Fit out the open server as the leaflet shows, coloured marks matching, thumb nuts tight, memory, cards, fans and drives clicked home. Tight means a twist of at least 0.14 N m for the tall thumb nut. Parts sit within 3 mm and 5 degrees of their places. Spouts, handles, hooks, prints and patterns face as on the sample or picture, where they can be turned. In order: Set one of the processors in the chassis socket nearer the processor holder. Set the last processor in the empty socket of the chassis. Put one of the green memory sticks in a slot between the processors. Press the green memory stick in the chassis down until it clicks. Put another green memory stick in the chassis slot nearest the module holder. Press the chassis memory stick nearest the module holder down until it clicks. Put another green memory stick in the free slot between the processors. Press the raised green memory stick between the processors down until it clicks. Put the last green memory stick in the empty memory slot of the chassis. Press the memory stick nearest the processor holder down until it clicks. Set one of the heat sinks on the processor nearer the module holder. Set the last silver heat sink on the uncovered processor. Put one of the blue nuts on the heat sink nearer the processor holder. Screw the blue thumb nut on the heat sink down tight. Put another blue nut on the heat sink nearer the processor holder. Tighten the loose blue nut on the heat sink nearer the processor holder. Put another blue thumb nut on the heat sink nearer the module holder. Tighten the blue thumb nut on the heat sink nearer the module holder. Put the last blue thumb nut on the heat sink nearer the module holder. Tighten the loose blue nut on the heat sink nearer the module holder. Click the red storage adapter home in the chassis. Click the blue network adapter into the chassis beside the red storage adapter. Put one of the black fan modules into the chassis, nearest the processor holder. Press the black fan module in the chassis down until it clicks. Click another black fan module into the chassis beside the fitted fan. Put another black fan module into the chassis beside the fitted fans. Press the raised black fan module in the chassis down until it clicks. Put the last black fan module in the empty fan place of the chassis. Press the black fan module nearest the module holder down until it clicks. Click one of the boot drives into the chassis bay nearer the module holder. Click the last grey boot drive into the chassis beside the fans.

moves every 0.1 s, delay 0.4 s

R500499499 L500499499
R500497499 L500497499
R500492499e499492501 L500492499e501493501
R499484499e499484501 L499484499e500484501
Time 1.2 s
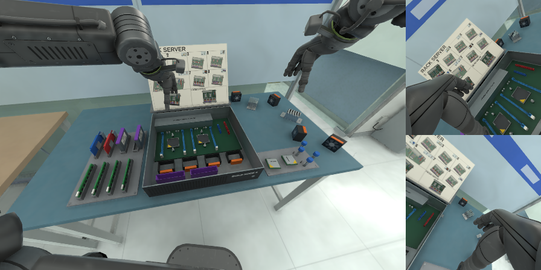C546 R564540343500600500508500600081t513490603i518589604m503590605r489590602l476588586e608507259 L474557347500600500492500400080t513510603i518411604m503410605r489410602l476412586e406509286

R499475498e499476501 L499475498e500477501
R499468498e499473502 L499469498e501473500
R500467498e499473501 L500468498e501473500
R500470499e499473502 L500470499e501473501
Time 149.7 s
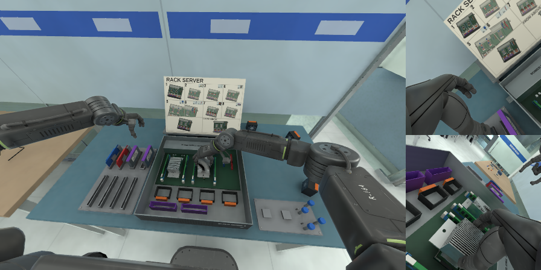C546 R502640338501600500400501508050t512508605i520571605m505571605r492536547l482535543e583576297 L428605358500600500493500400057t513496605i520425605m506426605r492466556l482467550e382545275

hold
hold
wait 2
R502501499
R503503499499501500500t503531493
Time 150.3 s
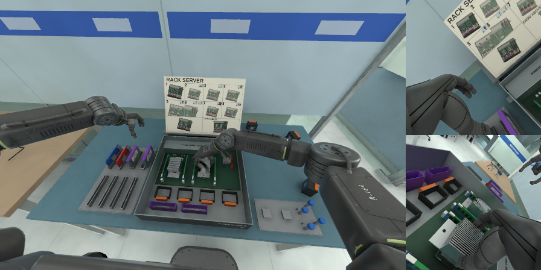C546 R502640338501600500400501508050t512508605i520571605m505571605r492536547l482535543e583576296 L428604358500600500493500400057t513496605i520425605m506426605r492466556l482467550e382545275

R503504499
R502504498
R501504498
R500504498
R500505499
R500505499
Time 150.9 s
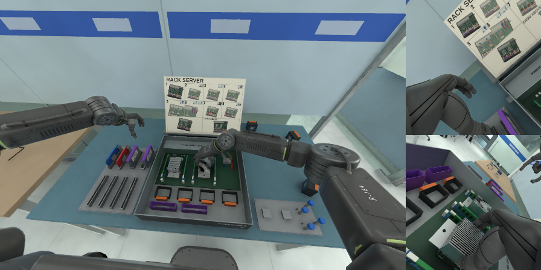C546 R503641338501600500400501508050t513508605i520571605m505571605r492536547l482535543e583576296 L428604358500600500493500400057t513496605i520425605m506426605r492466556l482467550e382545275

R501506499
R501505499
R501505499
R501504499
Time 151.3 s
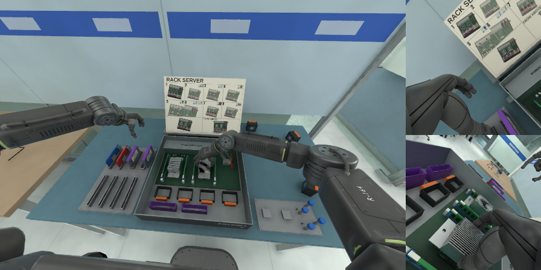C546 R503643338501600499400501509050t513508605i520571605m505571605r492536547l482535543e582577296 L428604358500600500493500400057t513496605i520425605m506426605r492466556l482467550e382545275

R501503498
hold
hold
Rt501518498i499491500m500491499
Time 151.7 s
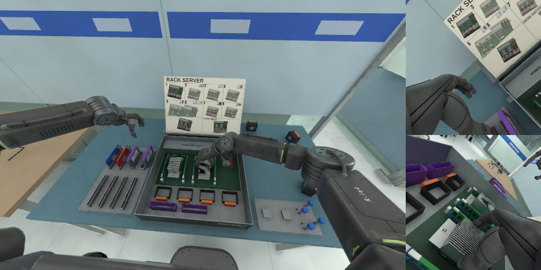C546 R503646338501600499400501508050t513508605i520571605m505571605r492536547l482535543e582579296 L428604358500600500493500400057t513496605i520425605m506426605r492466556l482467550e382545275

Rt500502500i500499500m500499500
R501499499t500499500i500501500m500501500
Rt500499500i500502500m500502500
Rt500499500i500502500m500502500
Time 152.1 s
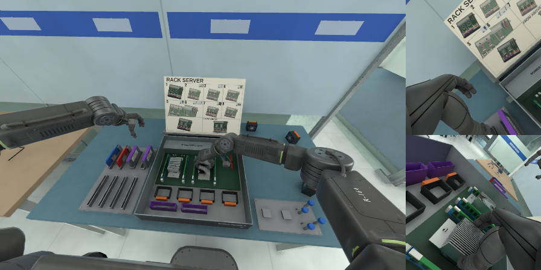C546 R503646338501600500400501509051t513508605i520571606m505571605r492536547l482535543e582579296 L428604358500600500493500400057t513496605i520425605m506426605r492466556l482467550e382545275

Rt500498500i500503500m500503500
Rt500492500i500507500m500506500r500499502l500500501
Rt500495500i500505500m500504500r500497503l500498504
R500498499i500501500r500499505l500499503
R501491499t500501500l501499505
R501484499r500500502
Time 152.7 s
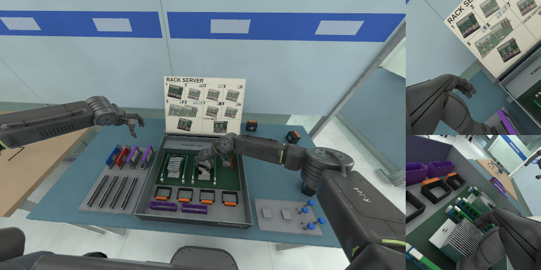C546 R503646338501600499400501508057t513505605i520574606m506574605r492536547l482535543e582579296 L428605358500600500493500400057t513496605i520425605m506426605r492466556l482467550e382545275

R501477499r500500502l501499503
R501476499
R500482499r500500502l500500501
R501491499r500500502l500500501e501494502
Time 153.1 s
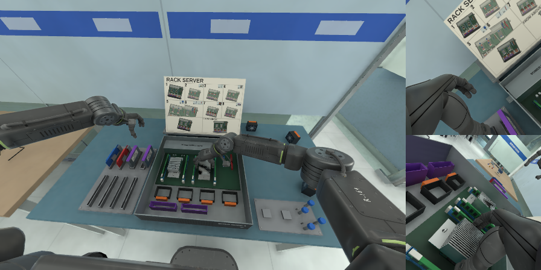C546 R503646338501600499400501508066t513500605i520578606m506578605r492534552l482534546e582579296 L428604358500600500493500400057t513496605i520425605m506426605r492466556l482467550e382545275

Re499496502
hold
hold
R509490499500502500500t500503500i500498500m500497500
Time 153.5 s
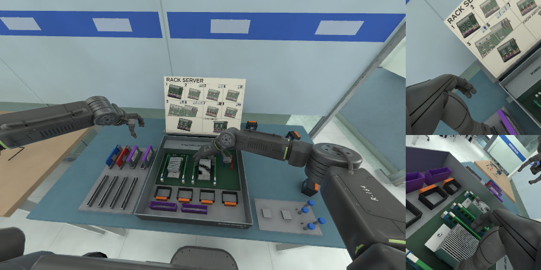C546 R503639338501600500400501509065t513500605i520578606m506578605r492534554l482533549e584576296 L428604358500600500493500400057t513496605i520425605m506426605r492466556l482467550e382545275

R519481499500505500500t500508500i500492500m500491500
R538476499500511501500t500511500i500489500m500488500
R553480499500515501500t500511500i500490500m500488500
R564486500500519500500t500510500i500494500m500495500e548484472
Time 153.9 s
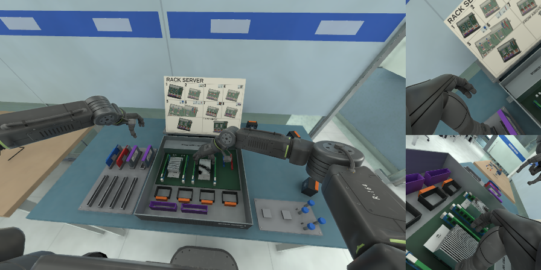C546 R503638338501600500400501509065t513500605i520578606m506578605r492534555l482533550e584574297 L428604358500600500493500400057t513496605i520425605m506426605r492466556l482467550e382545275

R568491500500520500500t500503500i500494500m500495500
R569495500500521500500t500503500
R569498500500521500500
R569499500500521500500t501512498i499494499m500494499r500500499l500500499
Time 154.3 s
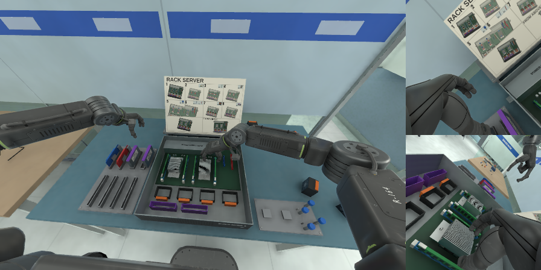C546 R513632338500600500402500519044t513511605i520567606m506566605r492534555l482533550e594570292 L428604358500600500493500400057t513496605i520425605m506426605r492466556l482467550e382545275

R569500500499521500500t500502500i500499500m500499500r500499500l500501500e529492465
R569500500499521500500i500501500m500501500l501500500e526491465
R569500501500521500500r500500501l500500501e522491467
R569500501500521499500
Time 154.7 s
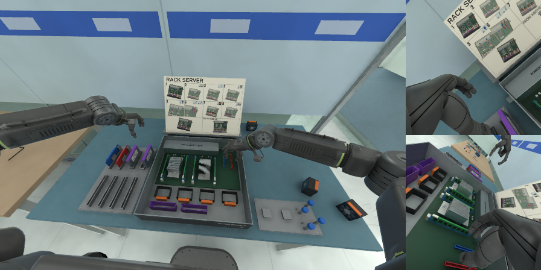C546 R536629339500600500409500542033t513516605i520561606m506562605r492534555l482533550e609566280 L428604358500600500493500400057t513496605i520425605m506426605r492466556l482467550e382545275

R569500500500520499500
R569499500500520499500
R569500500500521500500
R568499500500521500500l500500499
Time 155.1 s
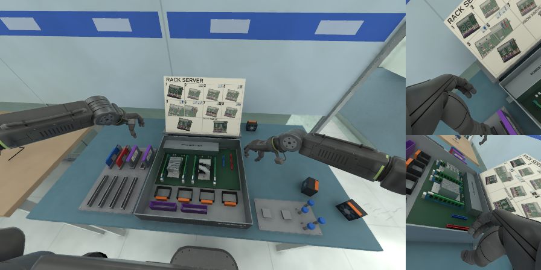C546 R560629340499600499423500564030t513518605i520561606m506561605r492533555l482533550e619563268 L428604358500600500493500400057t513496605i520425605m506426605r492466556l482467550e381545275

R569500500500521500500
R569500500500521499500
R569499501500521499500
R568500500500521499500
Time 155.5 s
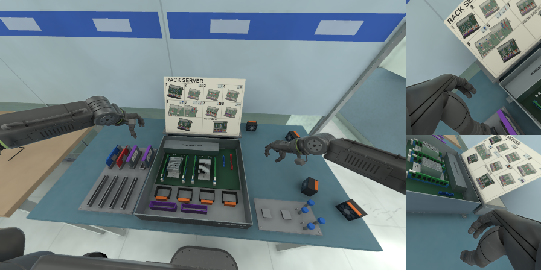C546 R584630340499600500441500580031t513518605i520561606m506561605r492534556l482533551e625562257 L428604358500600500493500400057t513496605i520425605m506426605r492466556l482467550e381545275

R568500500500521499500e502497497
R568501501501521499500e500498499
R568503501501521499500e499501506
R566507500500520500500
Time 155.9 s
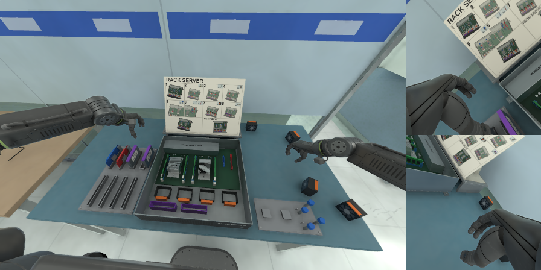C546 R607630341499600499463500593031t513518605i520561606m506561605r492534556l482533550e627561250 L428604358500600500493500400057t513496605i520425605m506426605r492466556l482467550e381545275

R561512500500518499500
R548516500500515499500
R532519500500510499500
R517514500500506499500
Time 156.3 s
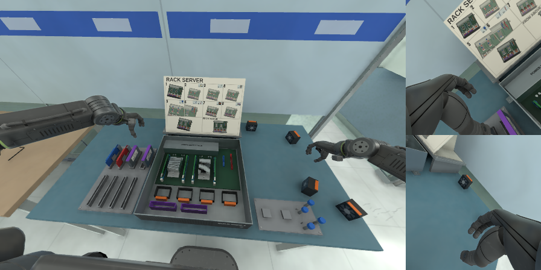C546 R631630341499600500487500599031t513518605i520561606m506561605r492534556l482533550e627560249 L428604358500600501493501400057t513496605i520425605m506426605r492466556l482467550e381545275

hold
hold
hold
hold
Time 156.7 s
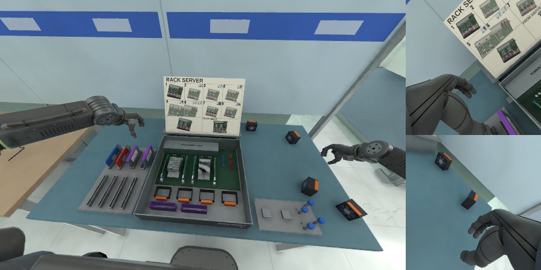C546 R649635341499600500505500600031t513518605i520561606m506561605r492534556l482533550e625564254 L428604358500600500493500400057t513496605i520425605m506426605r492466556l482467550e381545275

R499500499
hold
B500505495
B501515487
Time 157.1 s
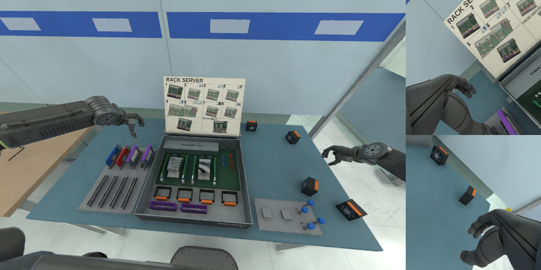C546 R651637341500600500508500600031t513518605i520561606m506561605r492534556l482533550e625565255 L428604358500600500493500400057t513496605i520425605m506426605r492466556l482467550e381545275

R498498499 B501527477
B502538468
B502547459
B503555452
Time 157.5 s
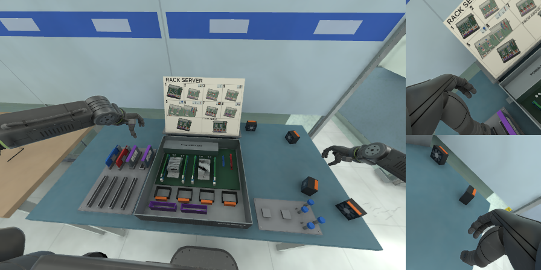C546 R650638341499600500508500600031t513518605i520561606m506561605r492534556l482533550e624565255 L427604358500600500493500400057t513496605i520425605m506426605r492466556l482467550e381545274

B504560447
B505565443
B506568440
B506569439
